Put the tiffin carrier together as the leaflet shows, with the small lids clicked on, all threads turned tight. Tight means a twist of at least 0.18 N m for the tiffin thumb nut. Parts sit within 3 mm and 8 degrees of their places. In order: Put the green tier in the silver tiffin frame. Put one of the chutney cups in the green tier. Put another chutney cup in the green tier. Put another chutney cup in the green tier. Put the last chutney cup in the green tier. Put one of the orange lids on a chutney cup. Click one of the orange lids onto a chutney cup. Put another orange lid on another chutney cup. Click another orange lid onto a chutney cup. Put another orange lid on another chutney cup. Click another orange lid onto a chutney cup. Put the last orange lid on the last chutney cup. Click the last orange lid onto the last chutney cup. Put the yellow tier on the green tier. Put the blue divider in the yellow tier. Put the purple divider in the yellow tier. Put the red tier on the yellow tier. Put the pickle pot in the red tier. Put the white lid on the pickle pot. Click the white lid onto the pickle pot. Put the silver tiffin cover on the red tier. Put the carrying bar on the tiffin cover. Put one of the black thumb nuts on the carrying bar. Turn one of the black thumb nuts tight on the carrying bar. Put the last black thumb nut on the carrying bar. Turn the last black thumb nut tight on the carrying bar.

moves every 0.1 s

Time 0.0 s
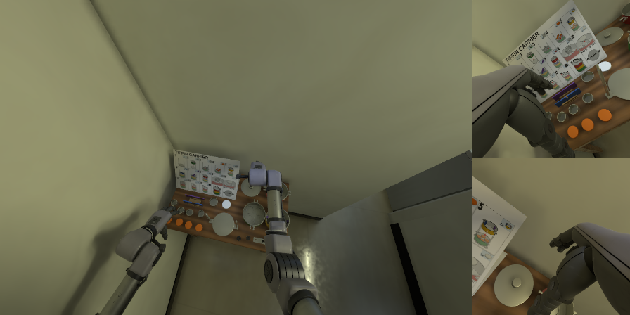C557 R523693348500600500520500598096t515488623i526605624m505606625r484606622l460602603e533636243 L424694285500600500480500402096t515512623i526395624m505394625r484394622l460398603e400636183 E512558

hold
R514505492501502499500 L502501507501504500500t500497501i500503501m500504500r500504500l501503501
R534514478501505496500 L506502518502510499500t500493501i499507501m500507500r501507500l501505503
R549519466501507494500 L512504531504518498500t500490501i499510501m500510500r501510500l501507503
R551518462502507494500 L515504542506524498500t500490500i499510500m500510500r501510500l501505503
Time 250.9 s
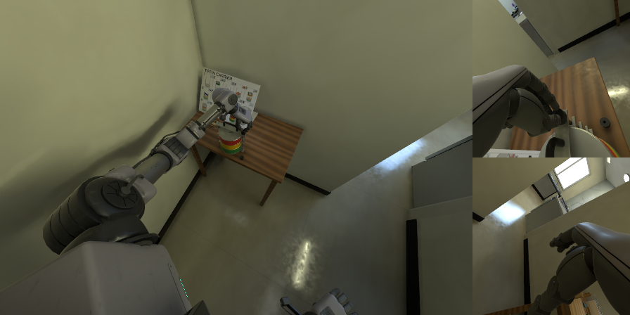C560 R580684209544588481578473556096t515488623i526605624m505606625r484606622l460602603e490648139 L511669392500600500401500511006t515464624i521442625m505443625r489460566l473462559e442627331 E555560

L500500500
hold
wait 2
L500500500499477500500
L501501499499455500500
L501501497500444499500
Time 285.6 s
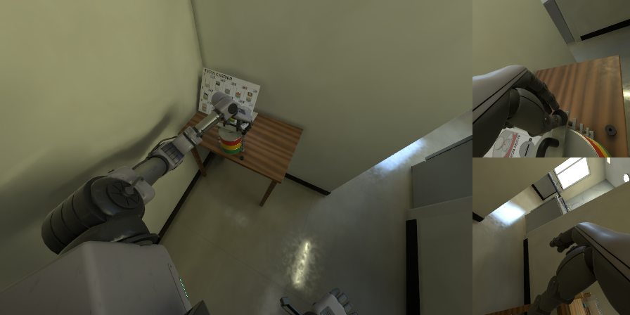C560 R580684210544588481578473556096t515488623i526605624m505606625r484606622l460602603e490648139 L512670393501600500403501476010t515466624i522441625m505440625r489460566l473462559e437630327 E555560

L500501500502449496500t500509500i501490500m500492500
L502500499502443497500t500510500i501490500m500490500
L503499499501440499500
L502499500501440500500t500504500
L501500500501440500500
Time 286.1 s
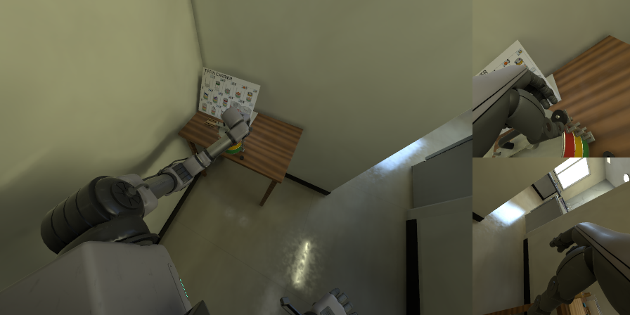C560 R580684209544588481578473556096t515488623i526605624m505606625r484606622l460602603e490648139 L512670393502600504470505405032t515477624i523430625m505429625r489460566l473462559e445643312 E555560

L502500500500442501500
L502502500500454501500
L502506500501475501500
L499510500
L499510499
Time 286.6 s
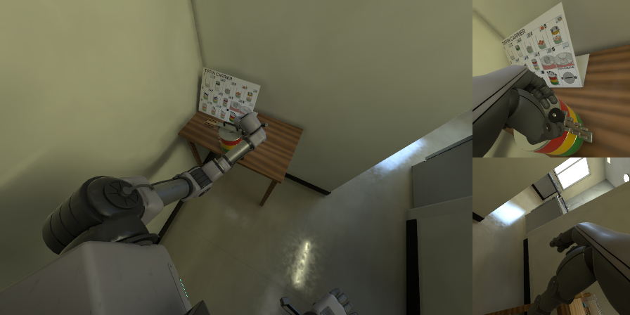C560 R580684209544588481578473556096t515488623i526605624m505606625r484606622l460602603e490648139 L512672393500600505522505402032t515477624i523429625m505429625r489460566l473462559e464644307 E555560

L500506500500500501500
hold
L500501500
hold
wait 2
Lt500496500i500503500m500504500
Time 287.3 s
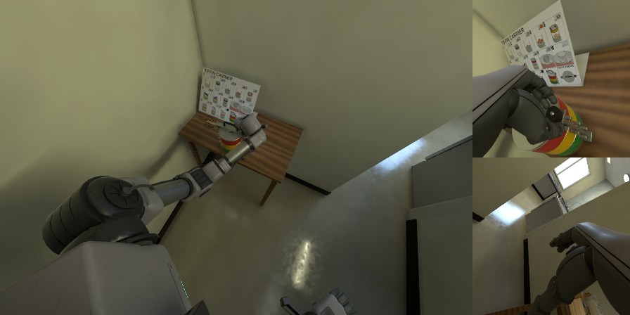C560 R580684209544588481578473556096t515488623i526605624m505606625r484606622l460602603e490648139 L512674393499600505522505403032t515477624i523430625m505429625r489460566l473462559e464644306 E555560

L499500500t500494500i500504500m500505500
Li500504500m500505500
Lt500495500i500504500m500505500
Lt500501500i500504500m500505500
Lt500501500i500504500m500505500
Li500505500m500500499
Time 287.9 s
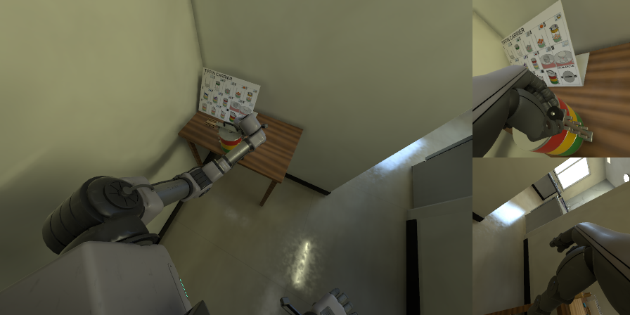C560 R580684209544588481578473556096t515488623i526605624m505606625r484606622l460602603e490648139 L512674393499600505522505402021t515473625i522437626m505437626r489460566l473462559e464644306 E555560

Lt502478493i499509497m500509495r500500499l500500499
Lt505458480i499518492m500519490r500500497l500500497
Lt506455476i498521490m500522489
Lt504462481i498519492m500519491r500500497l500500498
Lt505458477i498522491m500522489r500500497l500500498
Lt506454473i498524489m500524487r500500497l500500498
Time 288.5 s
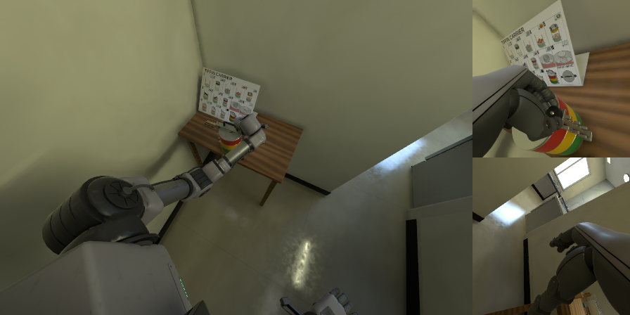C560 R580684209544588481578473556096t515488623i526605624m505606625r484606622l460602603e490648139 L512674393499600505522505403016t516468624i522438625m505438625r489460562l473462556e464644306 E555560

Lt507451468i498527487m500527485r500500497l500500498
Lr500499497l500499498
Ll500499498
Lr500499498l500499498
L499499500500502500500
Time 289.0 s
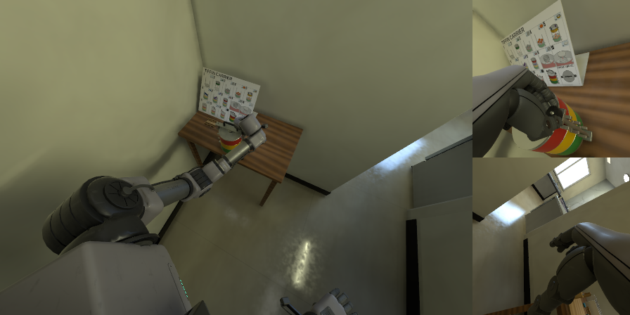C560 R580684209544588481578473556096t515488623i526605624m505606625r484606622l460602603e490648139 L512674392499600505522505403015t516468623i522438625m505437625r488458557l473461552e464644306 E555560

L499499500500508500500
L499499500500515500500r500499499l500499499
L499499500500519500500
L499499500500520500500
L499499500500521500500
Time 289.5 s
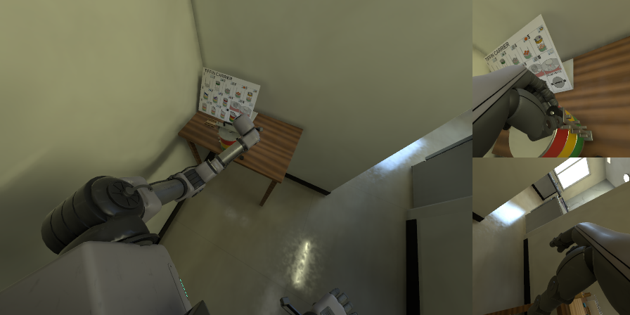C560 R580684209544588481578473556096t515488623i526605624m505606625r484606622l460602603e490648139 L512674392500600505495505400015t517468623i522437625m505438625r488457556l472460551e457646307 E555560

L499499500500519500500
L500499500500513500500
hold
Lt504452469m500526485
hold
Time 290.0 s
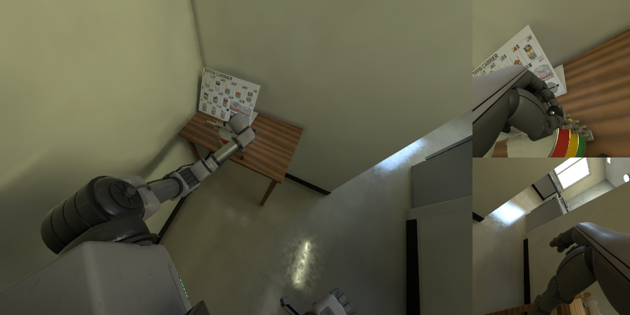C560 R580684209544588481578473556096t515488623i526605624m505606625r484606622l460602603e490648139 L512674392500600505480505402015t517468623i522437625m505438625r488457556l472460551e452646308 E555560

L500499500500501499500
L500499500500506499500
L500499500500511500500
L500499500500510500500
hold
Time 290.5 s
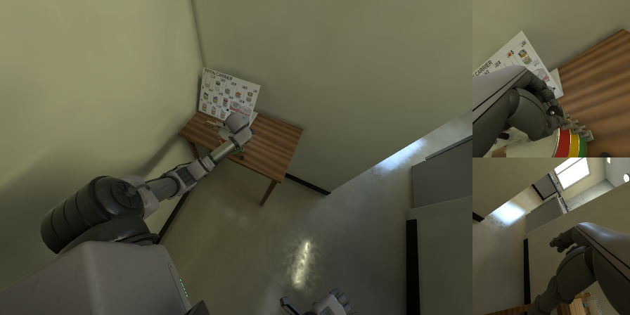C560 R580684209544588481578473556096t515488623i526605624m505606625r484606622l460602603e490648139 L512674392501600505470505405015t517468623i522437625m505438625r488457556l472460551e448645309 E555560

hold
Lt503452469
hold
hold
hold
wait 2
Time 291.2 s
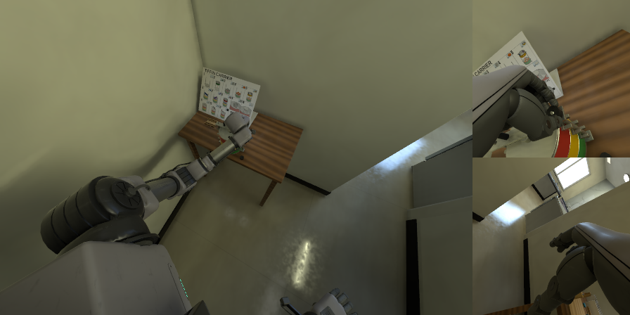C560 R580684209544588481578473556096t515488623i526605624m505606625r484606622l460602603e490648139 L512674392502600505470506405015t517468623i522437625m505438625r488457556l472460551e448645309 E555560

L500498501499501500500t500472489i499515495m500514494
Lt501500500i500501500m500501500
Lt500501500i500499500m500499500
L500498500
L500497500t500499499i500500499m500499499
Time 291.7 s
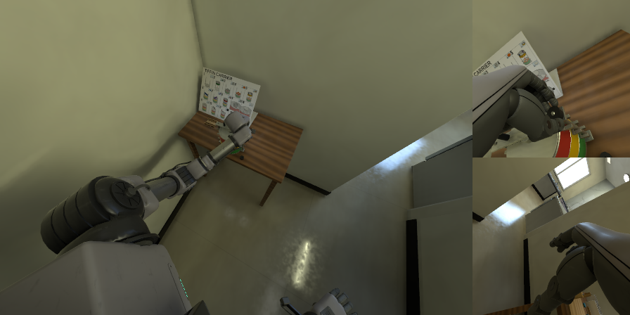C560 R580684209544588481578473556096t515488623i526605624m505606625r484606622l460602603e490648139 L512674392502600504470505405020t517471624i522435625m505436625r488457556l472460551e448645309 E555560

L500497500t500499499i500499499
L500496500t500503500i500495500m500496500
L499494500t499508500i501491500m500492500r500502504l500501504
L498488501500498500500i501494501r500503506l501502505
L497483502500496500500t499504500m500497500r500502506l501502506
